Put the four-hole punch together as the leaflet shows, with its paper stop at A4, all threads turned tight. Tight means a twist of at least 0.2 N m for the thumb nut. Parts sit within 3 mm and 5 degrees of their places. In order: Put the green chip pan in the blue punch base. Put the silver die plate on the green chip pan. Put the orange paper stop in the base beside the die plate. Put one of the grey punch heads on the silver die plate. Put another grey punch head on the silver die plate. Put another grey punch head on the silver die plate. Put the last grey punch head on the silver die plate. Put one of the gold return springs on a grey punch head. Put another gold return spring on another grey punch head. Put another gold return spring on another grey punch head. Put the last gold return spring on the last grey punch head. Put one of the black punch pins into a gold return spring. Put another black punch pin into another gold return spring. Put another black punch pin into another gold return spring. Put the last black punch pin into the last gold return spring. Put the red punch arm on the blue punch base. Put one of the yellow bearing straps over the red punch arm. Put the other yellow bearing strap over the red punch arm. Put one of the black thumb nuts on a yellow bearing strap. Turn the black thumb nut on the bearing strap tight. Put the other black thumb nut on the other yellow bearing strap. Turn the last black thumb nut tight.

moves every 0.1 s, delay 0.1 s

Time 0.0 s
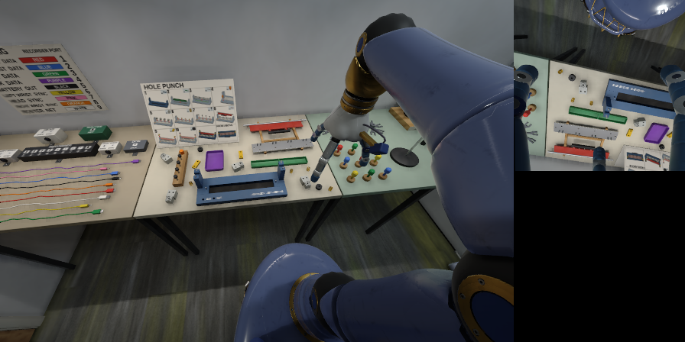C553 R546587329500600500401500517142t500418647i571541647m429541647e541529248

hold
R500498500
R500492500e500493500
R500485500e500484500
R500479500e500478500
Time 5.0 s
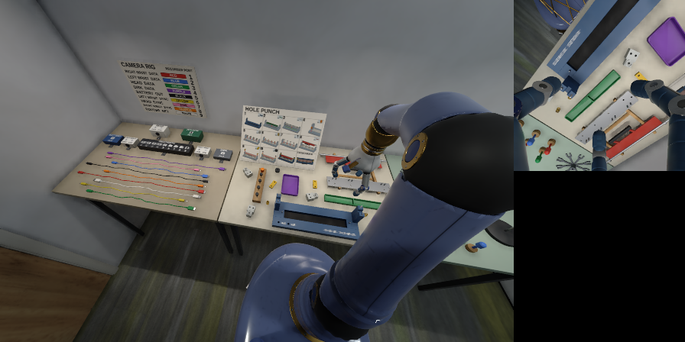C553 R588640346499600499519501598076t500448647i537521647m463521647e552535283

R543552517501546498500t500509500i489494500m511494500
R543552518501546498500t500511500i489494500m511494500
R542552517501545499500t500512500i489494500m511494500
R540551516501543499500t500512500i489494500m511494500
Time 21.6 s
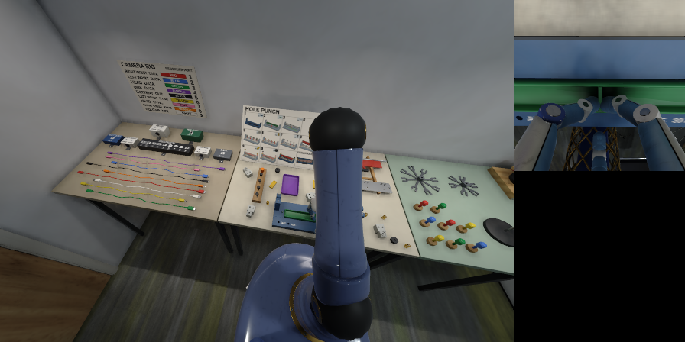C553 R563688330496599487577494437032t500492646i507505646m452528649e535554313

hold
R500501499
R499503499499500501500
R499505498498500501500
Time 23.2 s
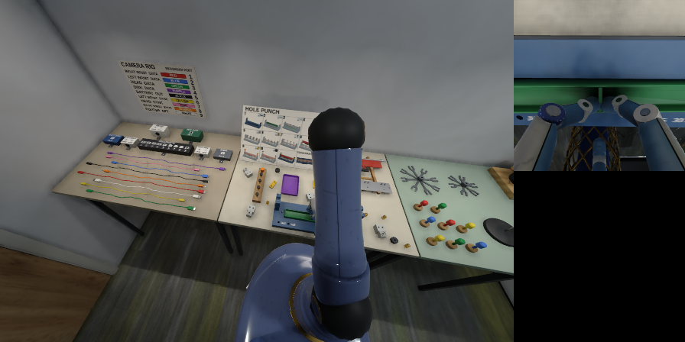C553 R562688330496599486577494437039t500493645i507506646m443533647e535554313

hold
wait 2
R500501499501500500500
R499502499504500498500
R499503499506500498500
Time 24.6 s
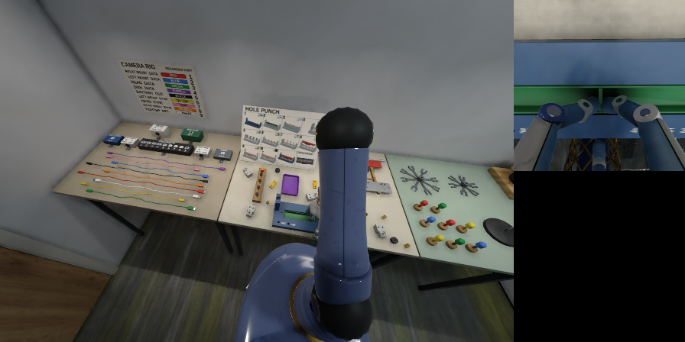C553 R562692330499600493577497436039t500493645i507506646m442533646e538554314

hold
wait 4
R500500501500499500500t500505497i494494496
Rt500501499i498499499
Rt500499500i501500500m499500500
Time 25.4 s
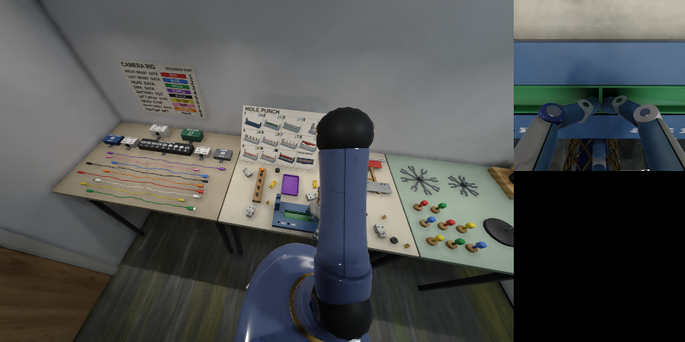C553 R562692330499600493577497437041t500492646i507507646m441533646e538554314

R500499500t500499500i501501500m498501500
R500493500t500498500i502501500
R500486500t500498500i502501500m497502500
R500482499t500490500i509504500m494504500
R500484499t500479501i519509500m490506500
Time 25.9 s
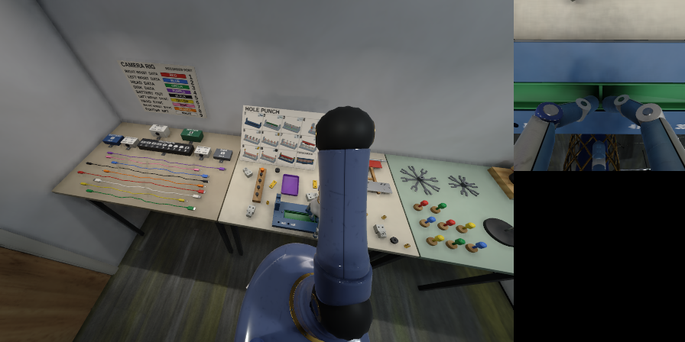C553 R562688330499600493577497437046t500489646i509508646m439535647e536551310

R500490500t500473501i527513501m491506500
Rt500471500i526514500
R500500500t500475500i522512500m499501500
Rt500481500i517509500
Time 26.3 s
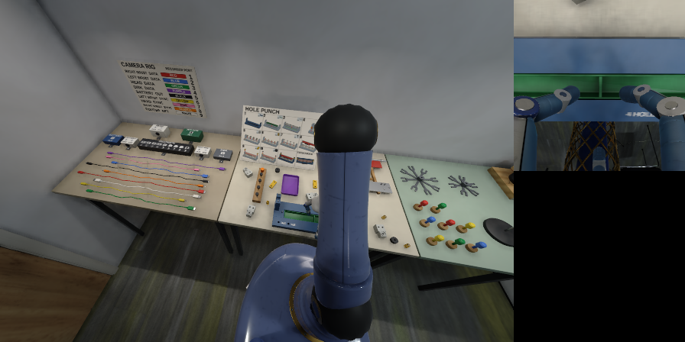C553 R562684330499600493577497436096t500457647i537522647m428541646e535549308

Rt500489500
R501499501500499500500t500496500i504502500m503499500
R505494506500494500500m507496500
R511490513501488500500m510494500
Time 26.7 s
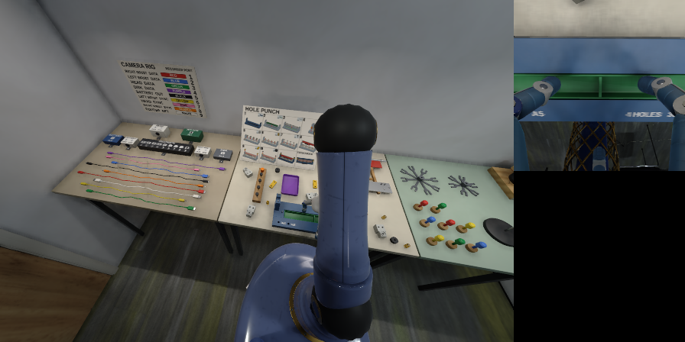C553 R563683331499600493579497439112t500443647i549528647m433539647e535549308

R522492526501477501500m510494500
R532497537502466502500t500499500m510494500
R540500542502459502500m510494500
R544499543503457501500m508495500
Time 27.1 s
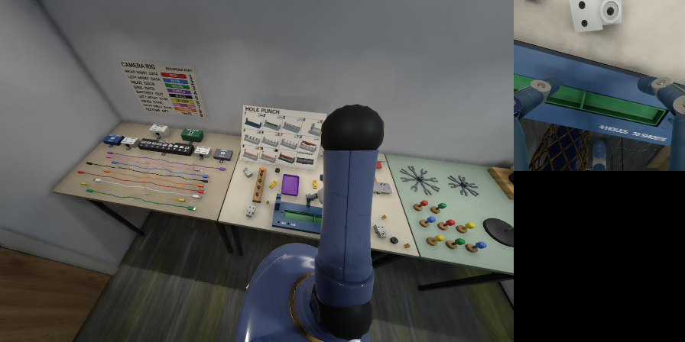C553 R575681345499600495598500481102t500442647i549528647m446531647e544553312

R546499542503456501500t500501500m504498500
R548500541503456501500t500499500i498499500
R550500539503456500500t500504500i493496500m506497500
R551499537503456500500t500500499i499499500m502499500
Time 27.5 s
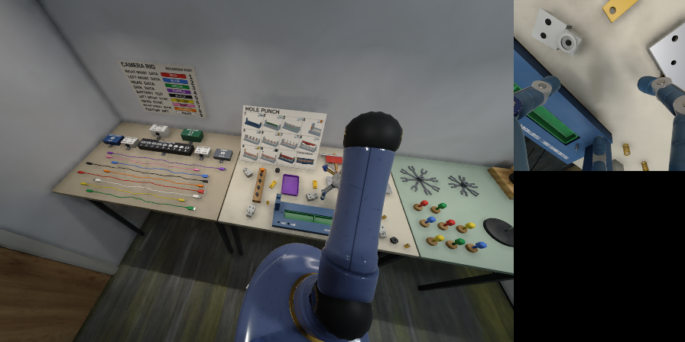C553 R593681361500600497593501537098t500442647i548528647m450529647e560562318

R552499535503455500500i503501500
R552500532503456500500t500499500m498501500
R552500529503458499500
R548500525503462499500
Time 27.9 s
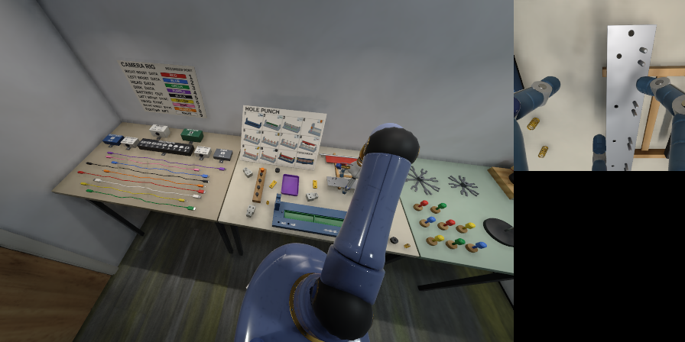C553 R615681375500600500551500586097t500443646i549528647m451528647e577576320

R536500518502471499500
R523501511502482499500
R510500506501492499500
R503500502501497499500
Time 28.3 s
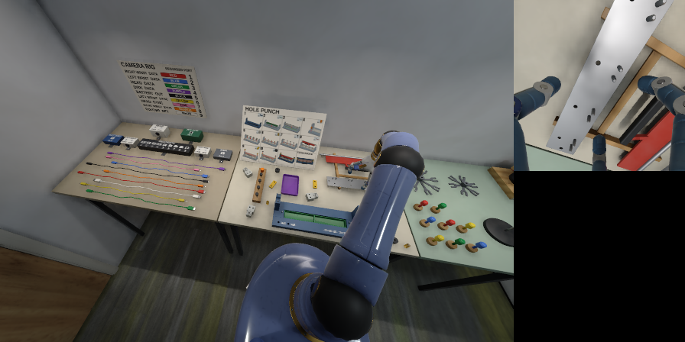C553 R629681382500600503516497599097t500443647i549528647m451528647e585586320

hold
hold
R499504501
R499509502
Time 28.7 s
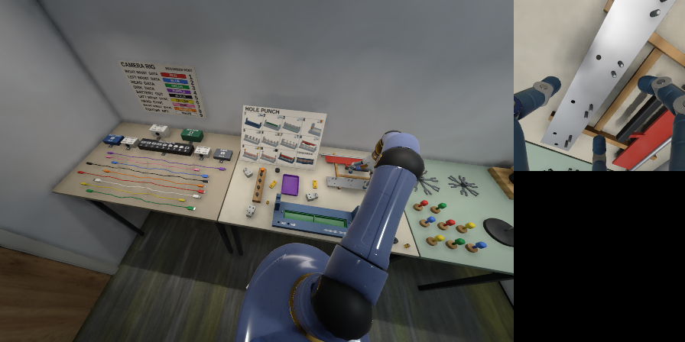C553 R629681382501600503514497599097t500443647i549528647m451528647e585586320

R499515502501501500500
R499517502
R499517501
R499514501
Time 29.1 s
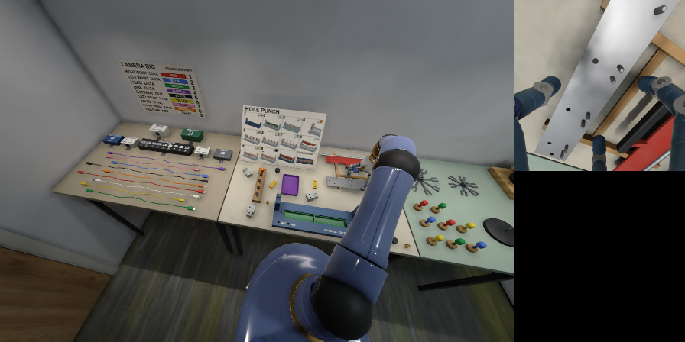C553 R629688383501600504515496599098t500443647i549528647m451528647e586590321

R499510500
R500506500
hold
hold
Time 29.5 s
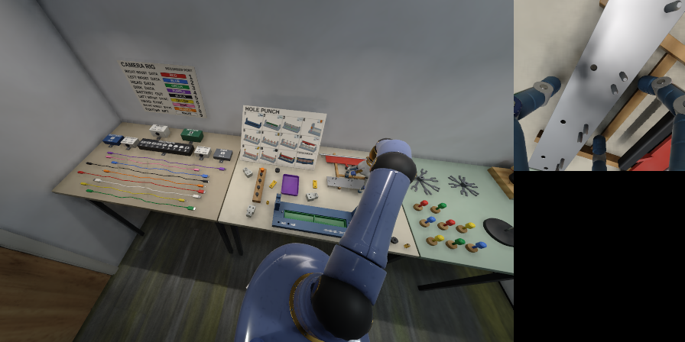C553 R629692383501600504515496599098t500443647i549528647m451528647e586592322

R500500499
hold
Rt500503500i498500500m502499500
Rt500506500i496498500m504498500
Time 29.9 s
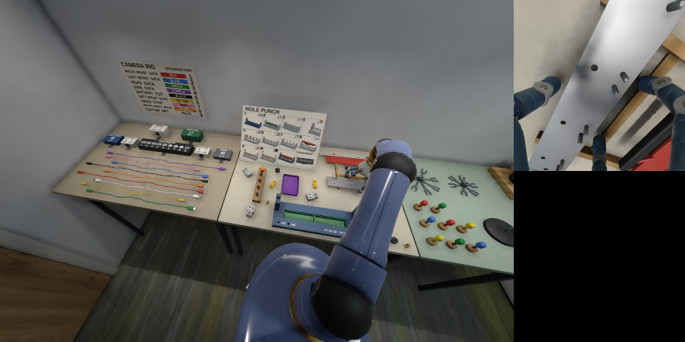C553 R629692383501600504515496599097t500444647i549528647m451528647e586591322

Rt500505500
Ri496498500m504498500
Rt500502500i496498500m504497500
Rt500504500i496498500m504497500
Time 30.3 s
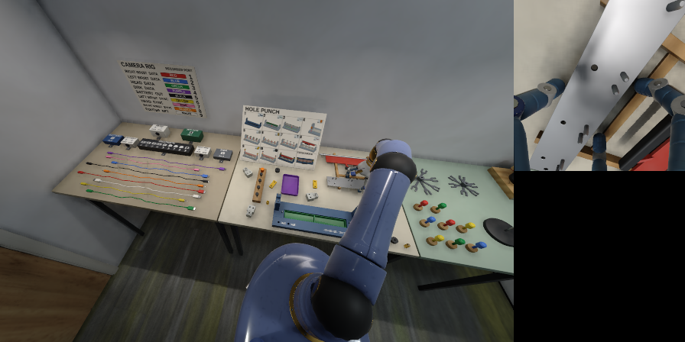C553 R629692383501600504515496599086t500449647i544525647m456525647e586591322

Rt500499500i496498500m504497500
Rt500499500i496498500m504498500
Ri496498500m504498500
Ri496497500m505498500
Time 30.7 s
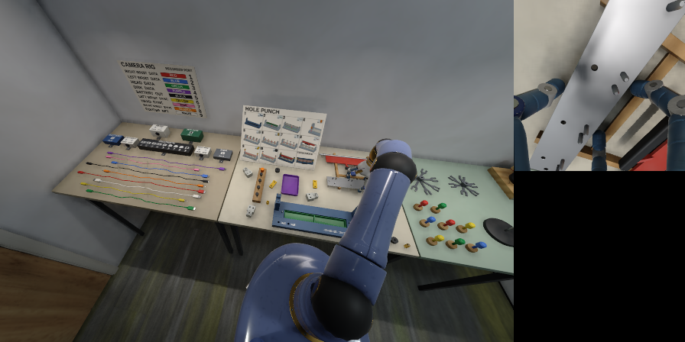C553 R629692383501600504515496599079t500448647i540523647m461523647e586591322

Ri496497500m505498500
Ri495497500m504497500
Ri495497500m504497500
Ri495497500m504497500
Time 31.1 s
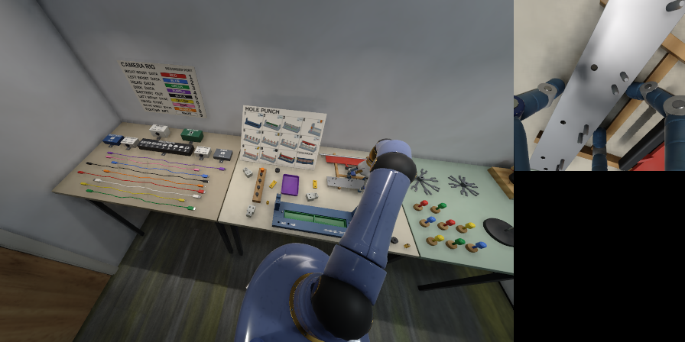C553 R629692383501600504515496599073t500448647i535520647m465520647e586591322

Ri500500499m505497500
Rm505497500
Rm505497500
Rm505496499
Rm505495499
Rm505495499
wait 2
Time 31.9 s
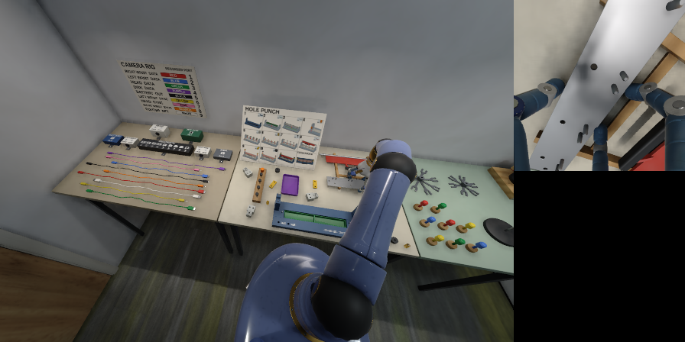C553 R629692383501600504515496599069t500447647i535521646m472519648e586591322

Rm505495500
hold
Rm505495499
Rm506494499
Rm506494499
hold
Rt500506499i494496499m508493496
Rt500520497i479487493m522484488
Rt500532493i466481484m534477478
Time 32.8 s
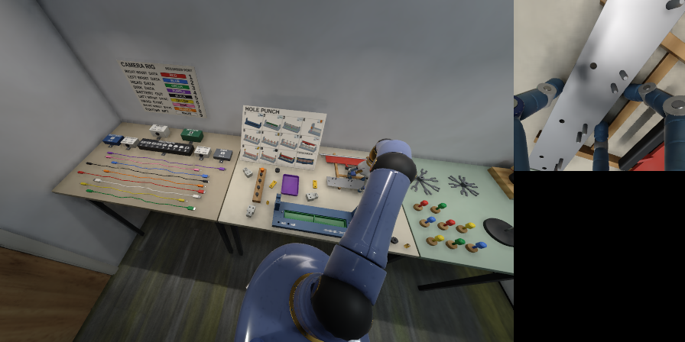C553 R629692383501600504515496599060t500449646i529518645m478518646e586591322

Rt500536491i468480483m533475476
Rt500538490i475480484m526476479
Rt500539489i487482491m519476483
Rt500538490i491482493
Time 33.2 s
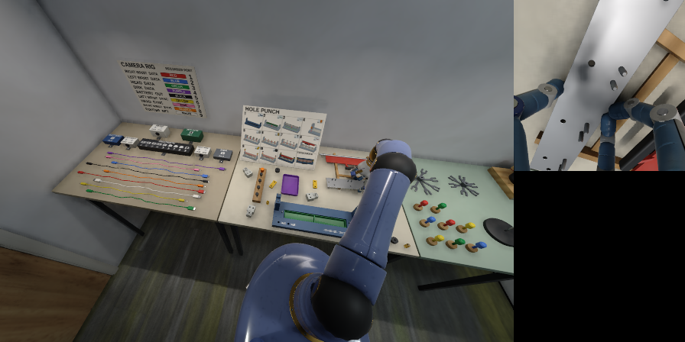C553 R629692383501600504516496599041t500449646i508516639m495516641e586591322

Ri492481492
Rm517475481
R500499500
R499494500i492480491m516474481
R498488499
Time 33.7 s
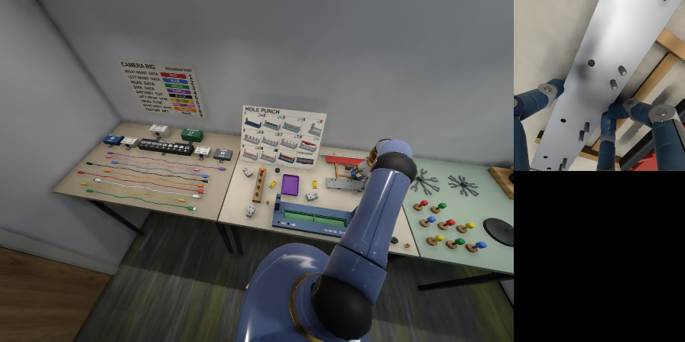C553 R629692383501600504516496599041t500449646i509516640m495516642e586591321

R492475494
R484465488
R474456481500501501500i492479491m514473482
R466455476
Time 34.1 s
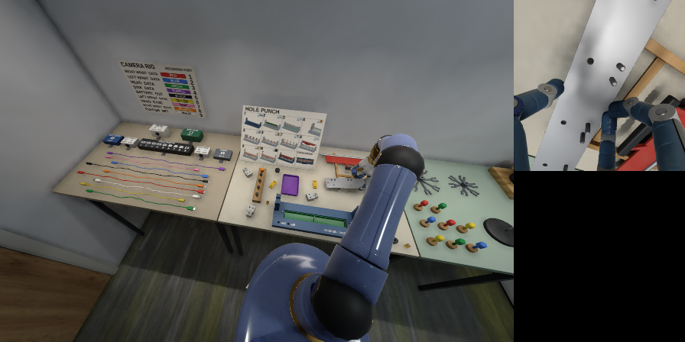C553 R624681380501600505515495599041t500449646i509515640m496516641e581575317

R462460473499501501500
R461466472498501500500
R461476472498501501500
R461486472499501501500i493479491m512472482
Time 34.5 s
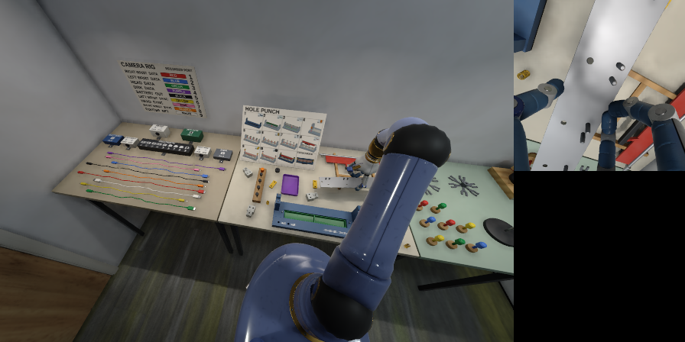C553 R608666369501600505517495598041t500448646i510515641m497515641e570555307

R461494472499501501500
R461496472498501501500
R461497472498501501500
R462498472499501501500
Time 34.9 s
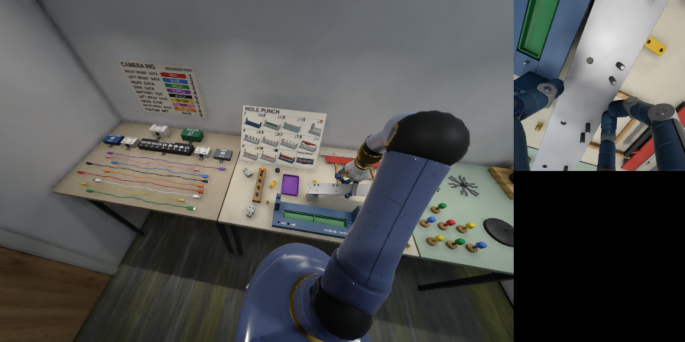C553 R589664355501600504519495598041t500448646i510515641m497515641e561546300

R461498472499501501500i494479491m511472482
R461497473
R463498474499501501500
R466500476i495478492m510471483
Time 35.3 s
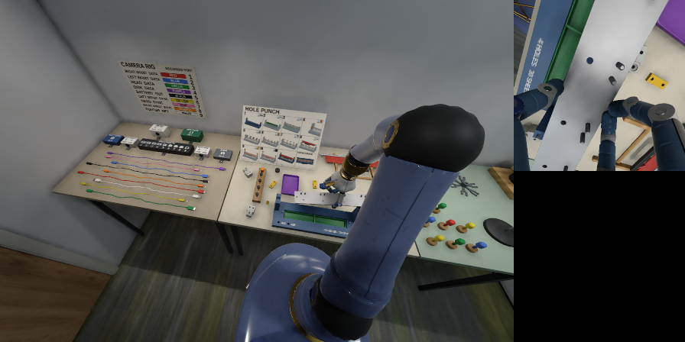C553 R573665344501600505520495598041t500448646i510515641m497515641e553539292

R474505481499501500500
R483512488
R492521494
R497527498i496478492m509471483
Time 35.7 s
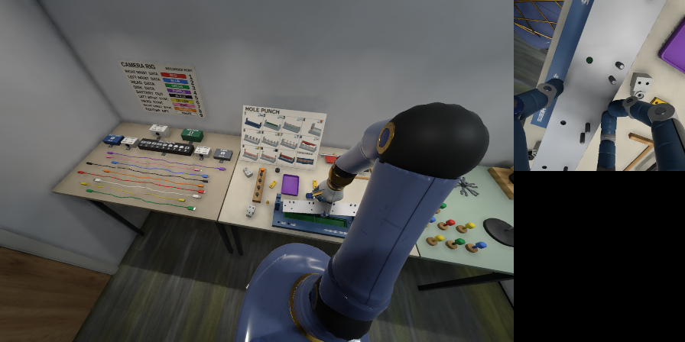C553 R565671338501600504521496598041t500448646i510514641m497515641e551539293

R500527500499500501500
R500525500
R500518499
R500510499t500539489i497478493m508470483
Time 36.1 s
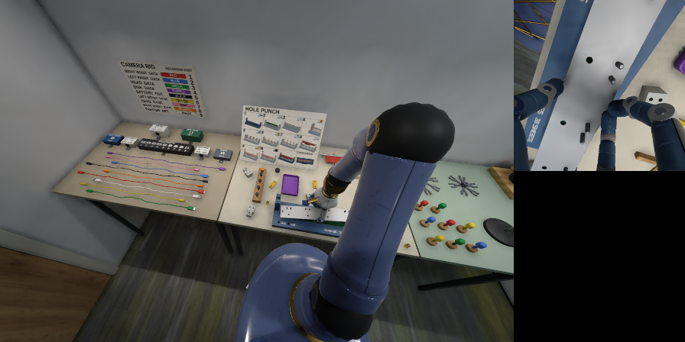C553 R565681338500600503521497598040t500448646i510514641m497515641e554545302

R500503499
hold
Ri499479493m508470483
hold
R500498500
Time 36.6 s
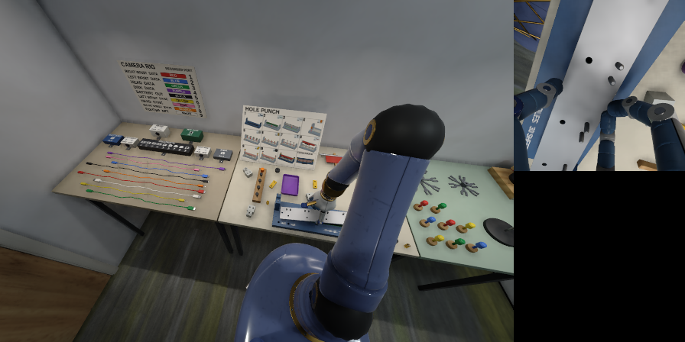C553 R565683338500600504521496598040t500447646i510514640m497514641e554546303

R501500501498502503500i500478494m507469483
R502502501496503505500
R503503501496503506500
R502503501497502505500
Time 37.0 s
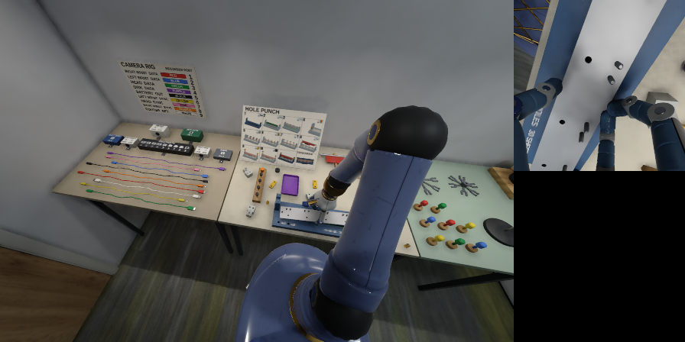C553 R565685338495600500524501597040t500447646i510513641m497514641e558548304

R501504500498501503500i501478494m506470484
R500504500
R500503500
R500503499
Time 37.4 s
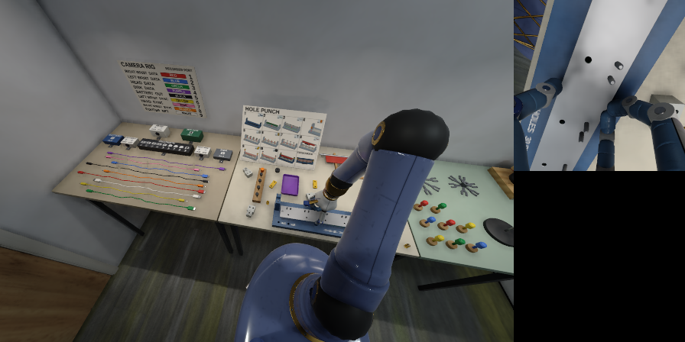C553 R565688338492600499525503597040t500446646i510513640m497513641e561551306

R500504499
R500504499
R500502500
R500498500
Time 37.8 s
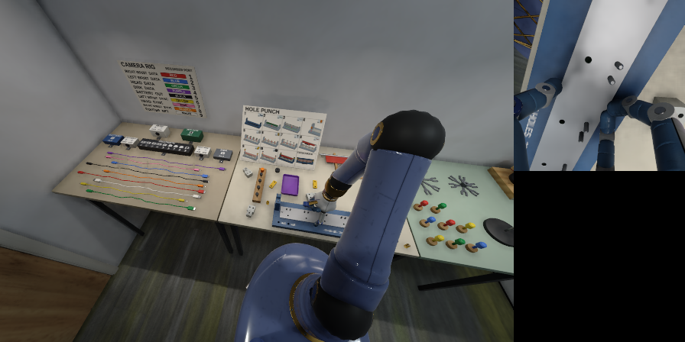C553 R565689338492600498525504597040t500446646i510513640m497513641e561552308

hold
R500497499
hold
hold
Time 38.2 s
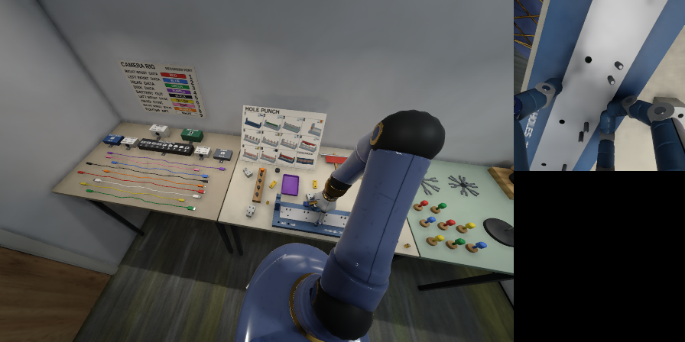C553 R565689338492600499525503597040t500446646i510513640m497513641e561552307

hold
R500500499t500527496i498488497m507482490
Rt500507500i500496500m501496499
Rt500499500i501500500m499500500
R500499500t500498500i502500500m498500500
Rt500497500i502501500m497500500
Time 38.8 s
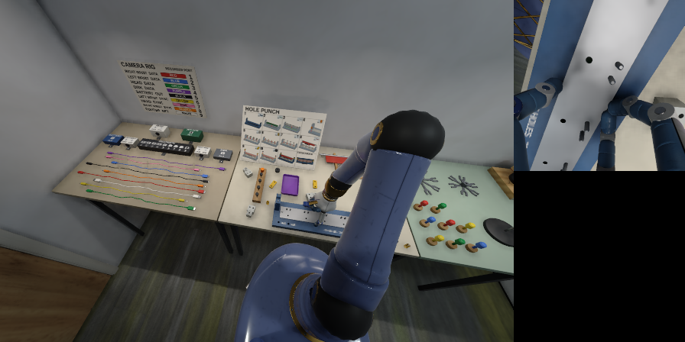C553 R565689338492600498525504597043t500445646i512514641m496515641e561552307

R500499500t500497500i502501500m497501500
R500495500t500494500i511505502m487504502
R500490500t500490500i524510504m474508504
R500487500t500487500i531512504m467511504
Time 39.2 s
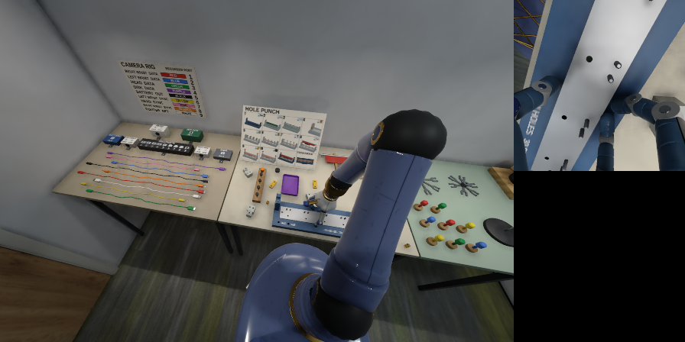C553 R565686338492600498525503597069t500436646i527520644m478520645e561550306

R500488499t500492500i525510503m469511503
R500493500t500498500m480507501
R500497500t500503500i507502500m489503500
Rt500504500
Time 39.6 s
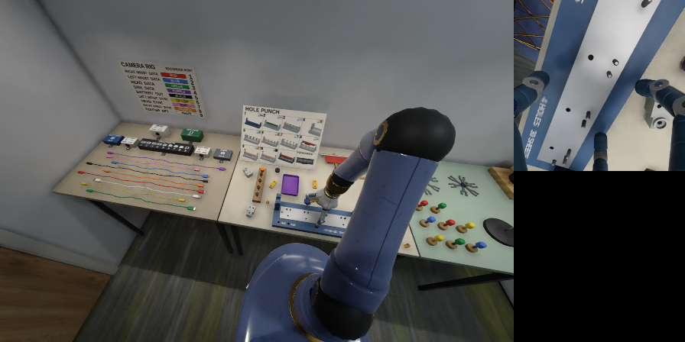C553 R565683338492600498525504597101t500432646i546528646m454528646e560548304

Rt500505500i502500500
R500499500t500510500i497498500m503498500
R497492503500498500500t500514500i492495500m508495500
R492485508500496500500t500515500i489494500m511494500
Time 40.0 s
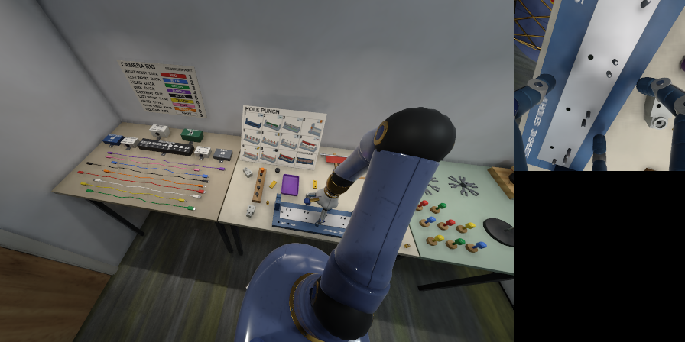C553 R564681339492600498523504597087t500445646i543525646m457525646e559547303

R481482519501493500500t500511500i489494500m510494500
R470485531501488499500t500507500i490494500m510494500
R461491540501484499500t500507500i490494500m510494500
R456497545502483499500t500511500i490494500m510494500
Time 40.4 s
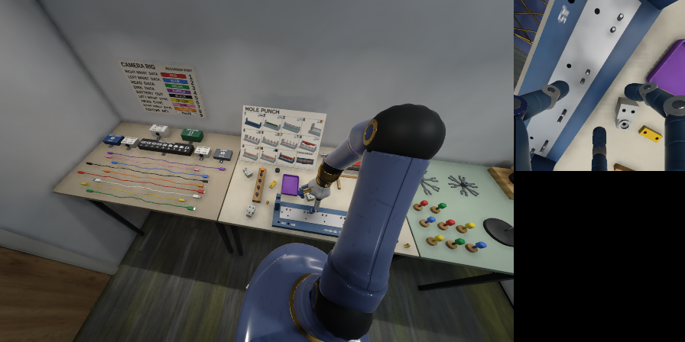C553 R553676351493600498508502600064t500455646i532519646m468519647e552547305

R455499547502482499500t500512500i490494500m510494500
R454499548502482498500t500512500i490494500m510494500
R454500548502481498500t500512500i496498500m504498500
R454500547502481499500t500511500i496498500m504498500
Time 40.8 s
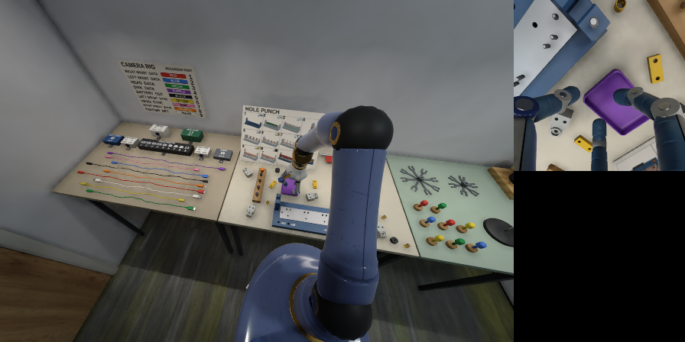C553 R531676373496600498477501597036t500472647i521512646m478513647e542555314

R454500547502482499500t500506498i491495497m510494496
R454500546502482499500t500501500i499499500m502499500
R456500544502482499500t500505499i495497498m505497498
R461500540502484499500t500514495i487492493m513492493
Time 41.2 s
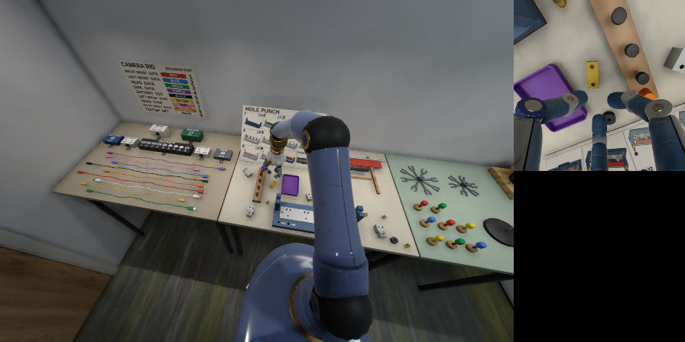C553 R514676390498600499455500589026t500477646i517510645m483510645e533569325

R471500530501489499500t500499501i501501501m498501501
R482500519501493499500t500496502i506504503m493504503
R492500509
Rt500498501
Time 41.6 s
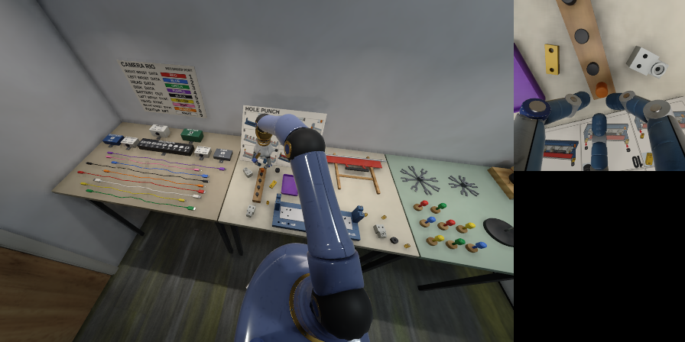C553 R505676399500600499445501583026t500478646i518511646m482510646e528578329

hold
hold
R500504500
R500509500
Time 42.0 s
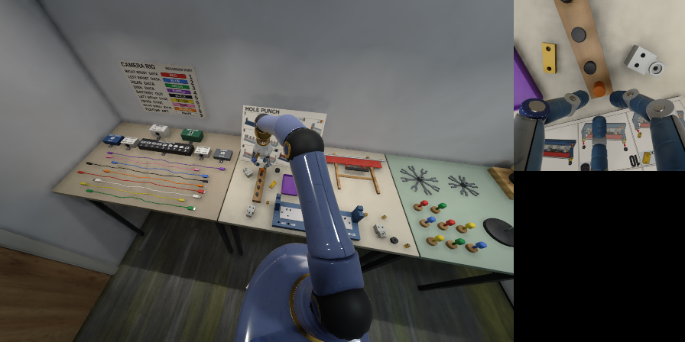C553 R505676399500600500445500584029t500478647i519511646m480511646e527578329

R500515501500500501500
R500518501
R500517500
R500514500501500500500
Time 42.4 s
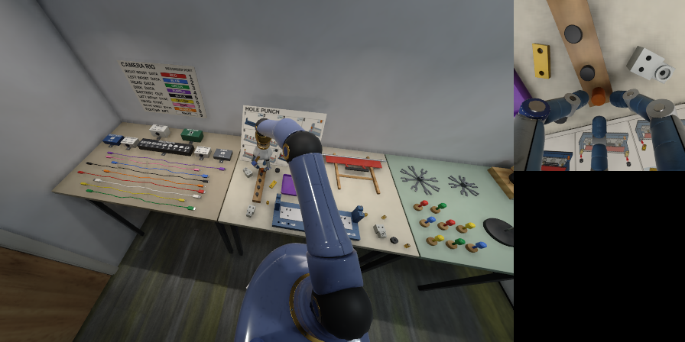C553 R505683400499600500445500584029t500478647i519511646m480511646e527582331

R500510500
R500506500
R500502500
hold
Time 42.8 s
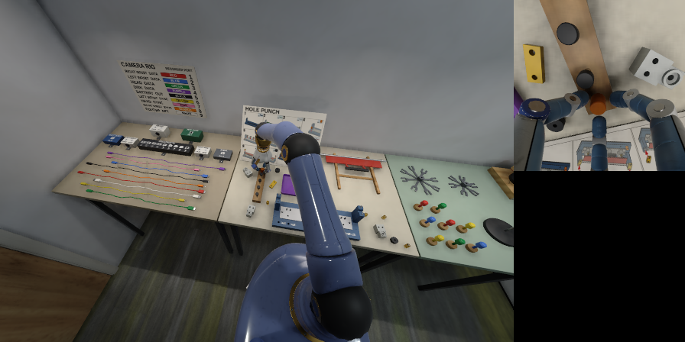C553 R505686400499600500445499584029t500478647i519511646m480511646e527584331

hold
R500500499t500505500i496497500m504498500
R500501498
Rt500505500m504498500
Rt500505500i496498500m504498500
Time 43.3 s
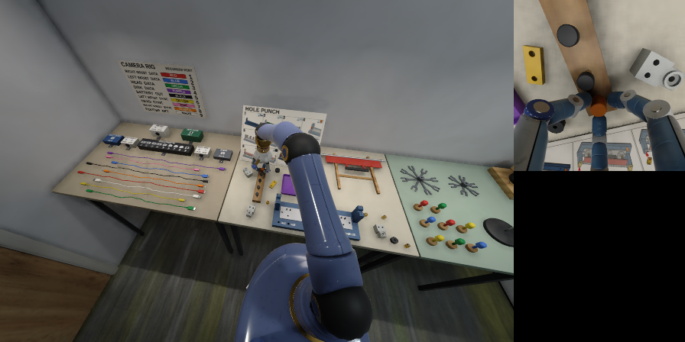C553 R505687399499600501445499584019t500483647i515509646m484509646e527584331

Rt500505500i496498500m504498500
Rt500505500i496498500m504497500
Rt500502499i498499499m502499499
Rt500505497i494497496m506496496
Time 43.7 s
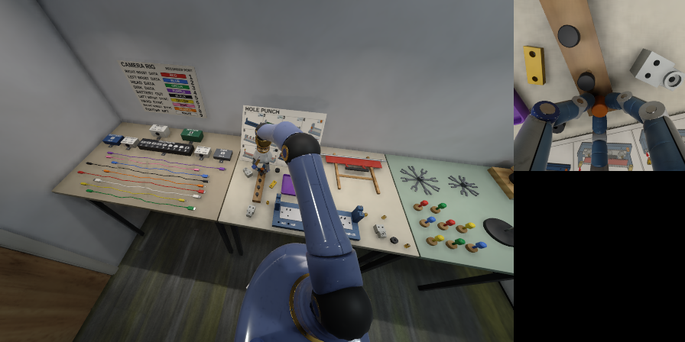C553 R505687399499600500445499584016t500485648i514508647m485509647e527583331

R500499500t500508495i490494494m510494494
R500493500t500509495i489493494m511493494
R500484499i490494495
R501469496
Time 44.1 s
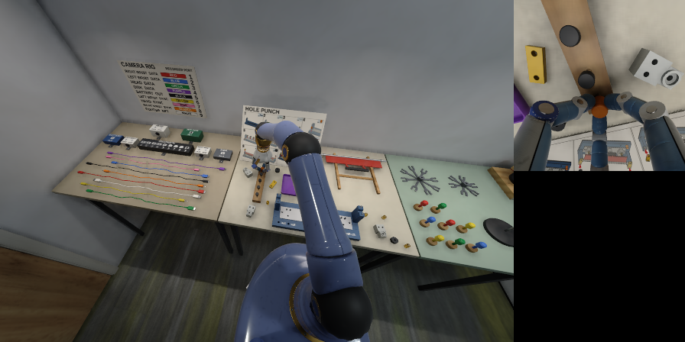C553 R505682399499600500445499584014t500486646i513508646m486508646e528581330

R502457492
R503453479
R505456465500501500500
R508468452499502500500
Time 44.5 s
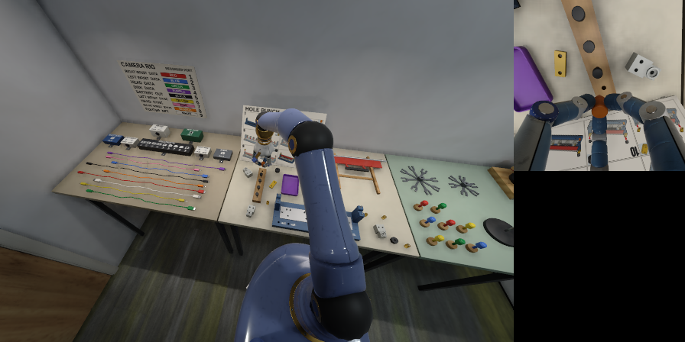C553 R506665391499600502446498584014t500486646i513508646m486508646e530564321

R510481443499502500500
R512492440
R513498439499502499500
R514500439
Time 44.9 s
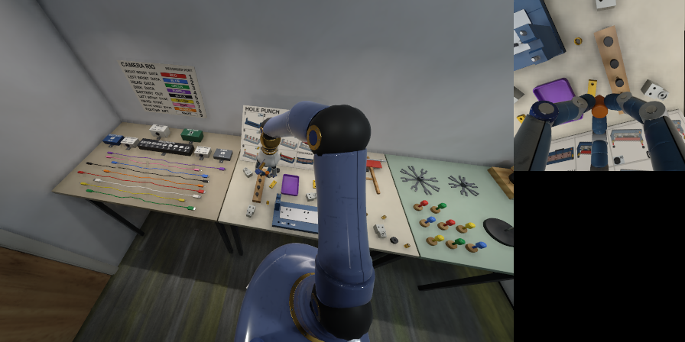C553 R511660366499600502448498585014t500486646i513508646m486508646e533547304

R516500439498502500500
R517502440498502500500
R518505442499502500500
R516515450
